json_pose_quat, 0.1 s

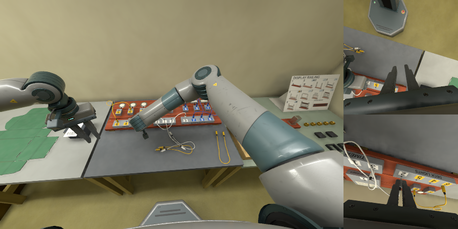R 667 153 92, 71 13 -69, -17 98 0, 10. L 435 321 242, 0 0 -100, -42 91 0, 26. Base. Camera 136 -3 681, 68 -5 -73, -8 -100 0
{"right": {"position": [0.667, 0.153, 0.092], "rotation": [0.391, -0.079, 0.916, 0.036], "gripper": 0.010}, "left": {"position": [0.435, 0.321, 0.242], "rotation": [0.002, -0.215, 0.977, -0.001], "gripper": 0.026}, "base": [0.000, 0.000, 0.000]}

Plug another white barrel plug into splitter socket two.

{"right": {"position": [0.667, 0.152, 0.092], "rotation": [0.391, -0.078, 0.917, 0.036], "gripper": 0.000}}
